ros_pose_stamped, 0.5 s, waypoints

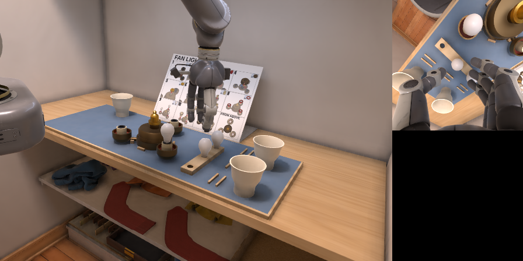R 589 -27 150, 0 0 -100, 43 90 0, 52, tips 0 -39 176, 30 37 178, 0 37 178, -30 37 178. Base. Camera 77 -646 440, 57 73 -38, 80 -60 6
pose: {position: {x: 0.5893, y: -0.0265, z: 0.1505}, orientation: {x: 0.222, y: 0.975, z: -0.002, w: 0.000}}
gripper: {position: 0.0523}
thumb: {thumb_x: 0.0000, thumb_y: -0.0385, thumb_z: 0.1755}
index: {index_x: 0.0303, index_y: 0.0367, index_z: 0.1778}
middle: {middle_x: 0.0000, middle_y: 0.0370, middle_z: 0.1781}
ring: {ring_x: -0.0303, ring_y: 0.0367, ring_z: 0.1778}
base: {forward: 0.0000, left: 0.0000, turn_left: 0.000}

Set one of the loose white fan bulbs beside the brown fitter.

pose: {position: {x: 0.5988, y: -0.0346, z: 0.1119}, orientation: {x: -0.002, y: 1.000, z: -0.002, w: -0.001}}
thumb: {thumb_x: 0.0000, thumb_y: -0.0380, thumb_z: 0.1755}
index: {index_x: 0.0303, index_y: 0.0369, index_z: 0.1778}
middle: {middle_x: 0.0000, middle_y: 0.0370, middle_z: 0.1774}
ring: {ring_x: -0.0303, ring_y: 0.0369, ring_z: 0.1778}
base: {forward: 0.0001, left: 0.0000, turn_left: 0.000}
